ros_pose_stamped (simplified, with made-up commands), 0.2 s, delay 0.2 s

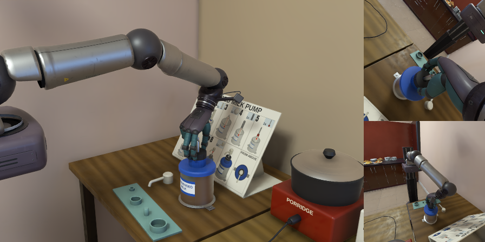R 617 3 166, 0 0 -100, -96 -29 0, 48, tips 12 15 124, 25 77 125, 7 79 125, -10 43 56, -22 42 51. Base. Camera -54 -857 644, 55 77 -33, 81 -58 0
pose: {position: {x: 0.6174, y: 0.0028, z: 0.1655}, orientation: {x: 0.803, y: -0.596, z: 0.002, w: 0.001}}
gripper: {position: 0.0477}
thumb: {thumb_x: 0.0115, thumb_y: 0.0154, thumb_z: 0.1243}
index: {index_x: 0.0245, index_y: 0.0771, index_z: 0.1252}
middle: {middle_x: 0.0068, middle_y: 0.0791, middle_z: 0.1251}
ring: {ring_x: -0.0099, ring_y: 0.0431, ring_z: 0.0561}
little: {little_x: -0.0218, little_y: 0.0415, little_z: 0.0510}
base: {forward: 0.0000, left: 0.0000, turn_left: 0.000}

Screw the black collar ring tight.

pose: {position: {x: 0.6161, y: 0.0027, z: 0.1646}, orientation: {x: 0.680, y: -0.733, z: -0.003, w: 0.000}}
gripper: {position: 0.0324}
thumb: {thumb_x: 0.0235, thumb_y: 0.0516, thumb_z: 0.1131}
index: {index_x: 0.0227, index_y: 0.0632, index_z: 0.1224}
middle: {middle_x: 0.0055, middle_y: 0.0628, middle_z: 0.1208}
ring: {ring_x: -0.0101, ring_y: 0.0430, ring_z: 0.0559}
little: {little_x: -0.0214, little_y: 0.0415, little_z: 0.0509}
base: {forward: -0.0001, left: 0.0001, turn_left: 0.000}
